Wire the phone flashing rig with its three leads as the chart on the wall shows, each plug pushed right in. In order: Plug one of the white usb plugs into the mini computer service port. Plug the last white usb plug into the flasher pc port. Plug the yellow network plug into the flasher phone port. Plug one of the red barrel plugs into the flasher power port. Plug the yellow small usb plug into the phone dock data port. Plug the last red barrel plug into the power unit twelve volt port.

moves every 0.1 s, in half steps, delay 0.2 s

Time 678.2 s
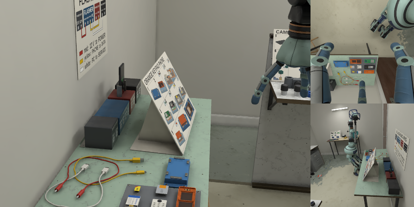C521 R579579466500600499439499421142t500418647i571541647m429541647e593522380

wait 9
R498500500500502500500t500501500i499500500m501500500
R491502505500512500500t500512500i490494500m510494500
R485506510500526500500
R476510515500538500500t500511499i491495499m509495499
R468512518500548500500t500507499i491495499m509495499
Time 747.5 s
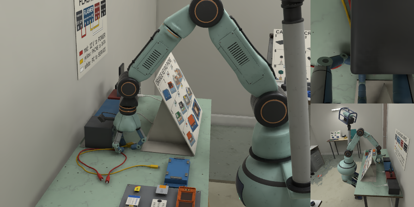C521 R477667571495600508555495584032t500476633i521512632m479512632e539540562

R500504500
hold
Rm499501502
hold
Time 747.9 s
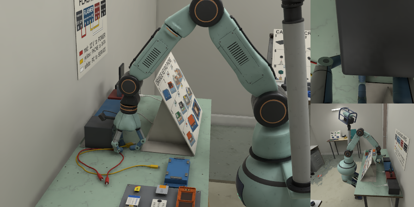C521 R477667571492600500557504582032t500476633i521512632m479511631e540540563

R498502500t500505500i496498501m503499502
R494502499500506502500i496498500
R488502499500510504500t500505500i496498500m504498501
R488502499500510504500t500504500i495497500m504498501
R490502499500510502500t500504500m504497501
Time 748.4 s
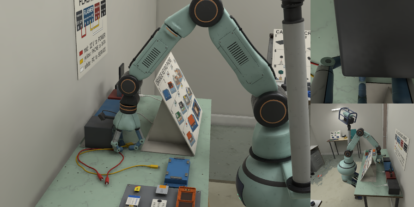C521 R476667571492600500558505581026t500479633i518511633m481511632e540540563

R494504499500506502500t500504500i496497500m503497501
Rt500504500i495497500m504497501
Rt500504500i495497500m503498501
R500502500t500505500i495497500m503498501
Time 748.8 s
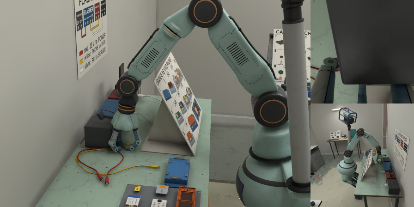C521 R474667571490599501563506577016t500484633i514508633m486508632e539540563

Rt500505499i495497499m504498500
R500502500t500506499i495497499
Rt500506499i495497499m504498500
Rt500501499i499499499m504498500
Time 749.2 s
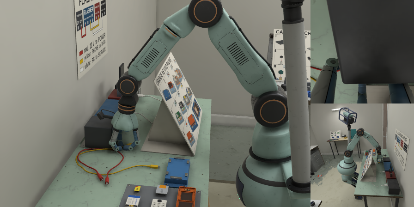C521 R474667571489599501563506577006t500488634i509506634m490505632e539540563

Rm505497500
Rt500505497i495496496m504498497
Rt500512492i486492489m511494490
R500502500t500517487i479488481m517490483
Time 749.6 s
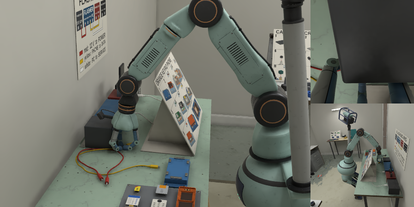C521 R474667571489599501563506577004t500489634i509505634m493504633e539540563

R500496500t500517486i478487479m519489481
R502488500t500513489i482490483m516491485
R504478500t500509494i487492490m511494491
R508470499t500506497i491495494m507496495
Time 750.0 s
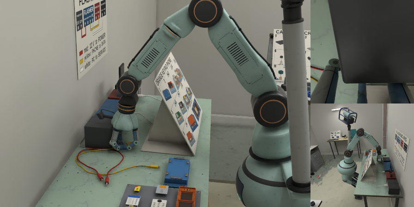C521 R474667571490599501563506577000t500494631i505503631m495503630e539540563

R512464497
R516464498
R510476499i490494493m508496494
hold
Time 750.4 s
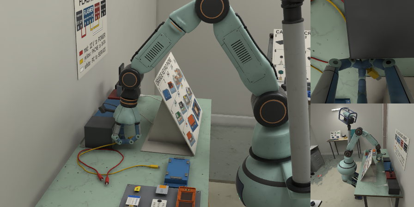C521 R476661570489599501563506577000t500494632i506503632m494503631e544537562

Rt500507495
hold
hold
R505492509500490498500
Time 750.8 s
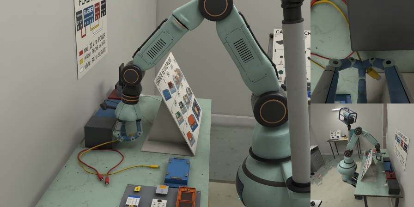C521 R477658570489599501563506577000t500494632i506503632m494503631e546535562

R510484519502476498500
R514484534504462496500
R519490542507452495500t500508494i489494491m509495492
R520496551507444495500t500509493i487493489m511494490
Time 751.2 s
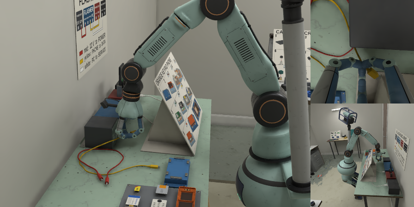C521 R478656572490600500556505583000t500494632i506503632m494503631e548534563

R522500555505444494500t500511492i485491487m513493488
R523502559505448494500t500512490i483490485m515492486
R523502565505448494500t500514489i481489483m517491484
R521504563505448493500t500515488i480488481m518490482
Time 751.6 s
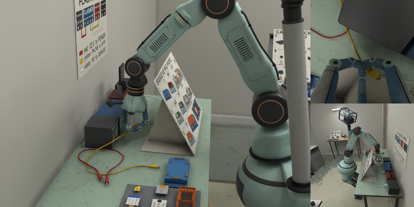C521 R483655584494600501516500599000t500494632i506503632m494503631e549534566

R517504560505446493500
R514502554505442494500
R513502548503438494500m518489482
R511502544503436494500
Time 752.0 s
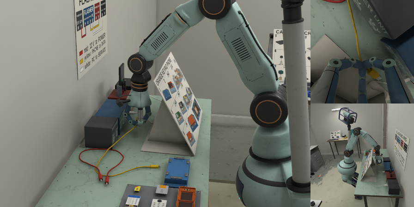C521 R487656596497600502481498598000t500494632i505504632m495503631e549535570

R511502542503436494500
R512502540503434494500
R510504537503434494500
R510504539501436494500
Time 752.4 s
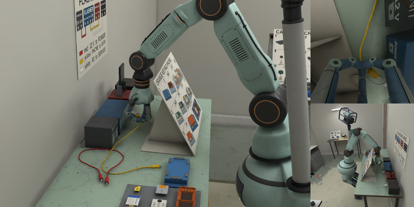C521 R490656607500600502433498574000t500494632i505504632m494503631e548536574

R508504537501436494500
R508504537501438494500
R506504535501440494500
R505508531501448494500
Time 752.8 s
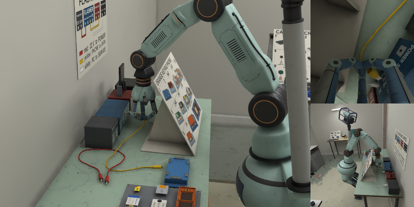C521 R492657615502600503408501539000t500494632i505504632m494503631e546538577

R501510524498458496500
R498512518498470496500
R494512513500482498500
R495508507502490500500
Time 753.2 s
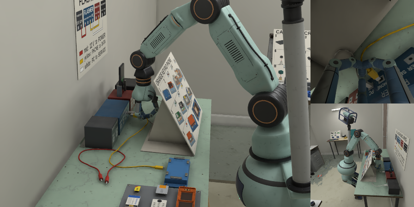C521 R492659622505600504400505498000t500494632i505504632m494503631e545540580

hold
R500500498500500500500
hold
hold
R498502504494498501500
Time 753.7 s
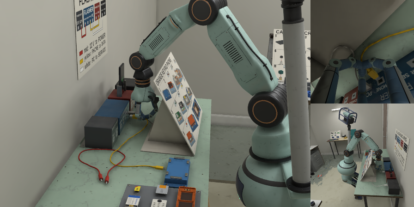C521 R492660623505600504400505492000t500494632i505504632m494503631e543541582

R497504506488496503500
R495504507485494504500
R495502507485494504500
R495504507485494504500
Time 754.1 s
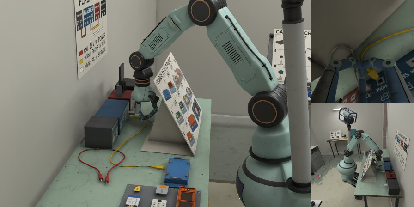C521 R491661623504600500401504490000t500494632i505504632m494503631e543542583

R495504507485494504500
R493504505
R492502503
R492502503
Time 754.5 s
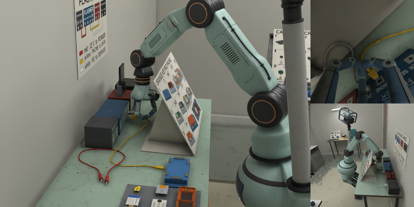C521 R490661625501599489401500485000t500494632i505504632m494503631e542545587

R494502503
R494504503
R494502503
R494500501
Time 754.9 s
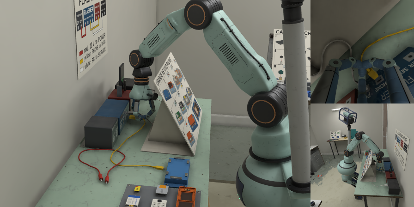C521 R488662626501599488401499485000t500494632i505504632m494503631e541546588

R494500501
R496500500
Rt500512491i484490486m515492487
Ri484490485
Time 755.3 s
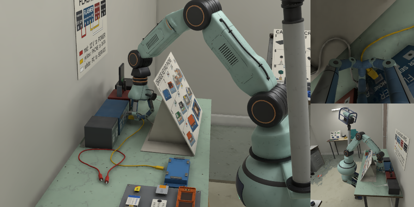C521 R487662626501599488401499485000t500494632i505504632m494503631e540547589

Rt500514489i482489483m517491484
Rt500515488i480488481m519490482
hold
R494500501500504502500
R490500501500508502500
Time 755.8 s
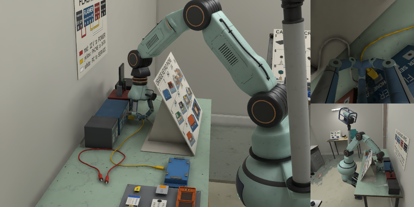C521 R487662626501599488401499485000t500494632i505503632m494502631e540547589

R488498501500512504500
R486498500502516504500
R486498500502520504500i480488480
R484500500501520506500
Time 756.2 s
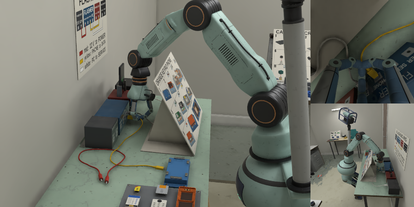C521 R486662626499599488400498491000t500494632i505503632m494502631e540547589

R482500502501520506500
R480500502501520506500
R480500502501520506500
R480500502501518506500
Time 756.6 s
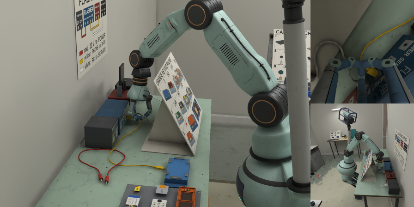C521 R484662626494599489400494505000t500493632i505502632m494501631e541546588

R475500503502512504500
R473500503
R473498503t500518487
R475498503500500500500
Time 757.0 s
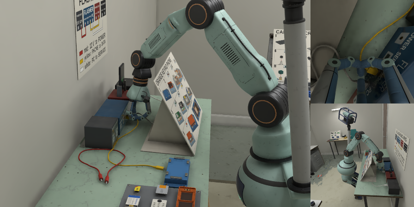C521 R483662626489599491402491516000t500492632i505500632m494500631e541546588

R477500503
hold
hold
R490500503
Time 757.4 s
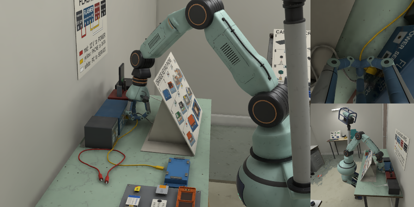C521 R482662625489599490402491517000t500491632i505499632m493498631e541546588

R500500502
R508500499
R514500498
R510500499
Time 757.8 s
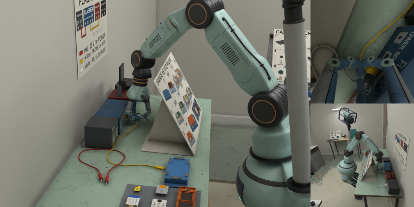C521 R483662625489599491402490517000t500491632i505500632m493499631e541545588

Rt500515488i482490482m519492483
Rt500516488i481489481
Rt500516487i480488480m520491481
hold
Rt500516487
Ri480488480
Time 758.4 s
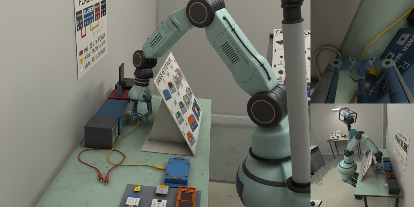C521 R484662625489599491402491517000t500494632i505503632m493502632e542544587

Rt500510491i486491486m515494487
Rt500500497i498498495m504500496
Rt500492500i507504500m495505501
Rt500491501i508504501m493506502
R504500498t500490502i507505502m493505502
Rt500494501i504503501m496503501
Rt500499500i501501500
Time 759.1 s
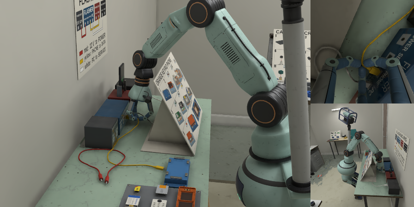C521 R485662625489599491402491517007t500488632i511506632m490505632e542544587

Ri499500500
Rt500502500m498501501
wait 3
Rm498502502
R500498502
R502482502
R502462498500496500500
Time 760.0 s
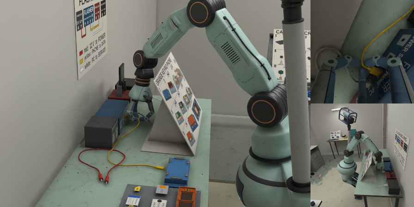C521 R485662625489599491402491517013t500485633i513508633m488507632e543544587

R502444484502486500500m500500499
R500436468504476500500m501499499
R494448447506466503500
R488464432506456503500
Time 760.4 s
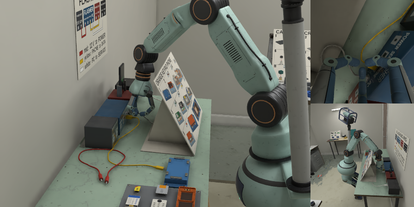C521 R485657625489599491402490515015t500485633i513508633m486508634e546540584

R485480424508450503500
R483490422508448503500
R481492421508450501500
R481494421506450501500
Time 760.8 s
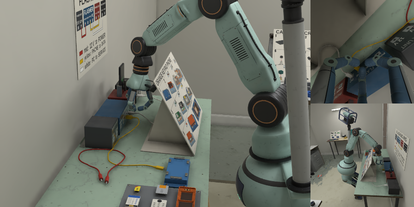C521 R483646611489599493402488481014t500485633i513508633m487508633e551535575

R481494421506450503500
R483496422506450503500
R481496423506450501500
R479496423508450501500
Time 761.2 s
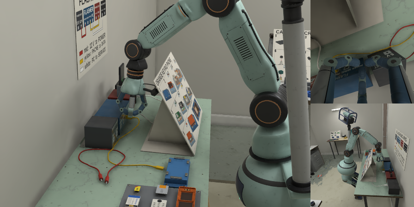C521 R479645593490599495417489445014t500485633i513508633m487508633e552533569

R479498423506452501500
R479500423506452501500
R477502423506450501500
R474502425506450501500
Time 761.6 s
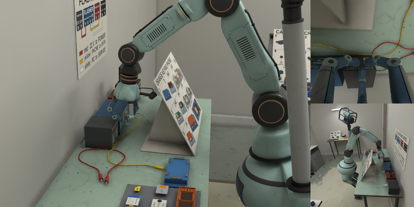C521 R475644576491600497443492418014t500485633i513508633m487508633e552532564

R472504424506450501500
R470504424506450501500
R470506424506452501500
R468506424506452501500
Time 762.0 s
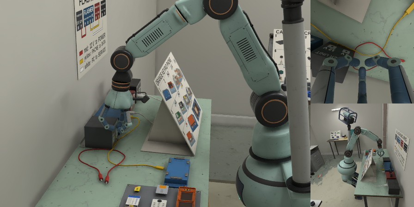C521 R470644559491600499479497402014t500485633i513508633m487508633e548534559

R468508426504450498500
R468508426504450498500
R470508428506454501500
R471508434504458500500
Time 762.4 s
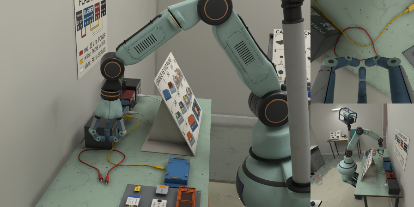C521 R463646543492600500516501401014t500485633i513508633m487508633e542538553

R474512443504462498500
R479516453504468498500
R486518464502476500500
R491518477500486500500
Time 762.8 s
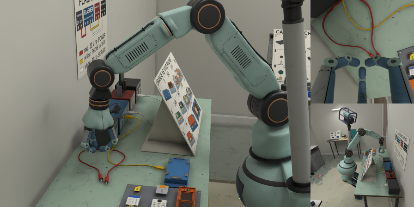C521 R457648528493600502547505412014t500485633i513508633m487508633e535543547

R495512489500494500500
hold
hold
hold
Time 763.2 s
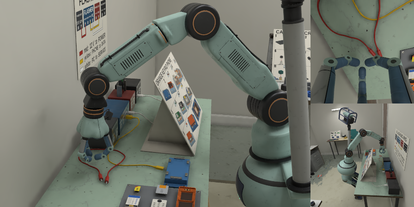C521 R455651523493600502557506418014t500485633i513508633m487508633e532547544

R505516509t500497500i503501500m497502500
R510534515500498502500
R512546517t500497500
R512550517502498500500i501501500
